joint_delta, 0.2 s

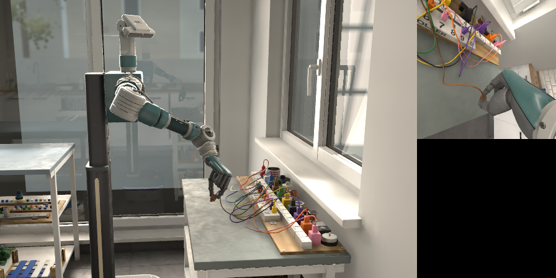R joints 81 90 -109 113 38 -69 69, 387 -493 920, -27 -24 -93, 82 -56 -10, 6, tips 17 30 124, 16 57 126, 6 45 62, -10 43 56, -22 42 51. Torso joints 767. Base. Camera 183 -1980 1434, 11 97 -20, 99 -12 1

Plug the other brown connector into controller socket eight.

R509496521475559579448494t500511497i502489496m500500500r500500500l501499500 B500500500
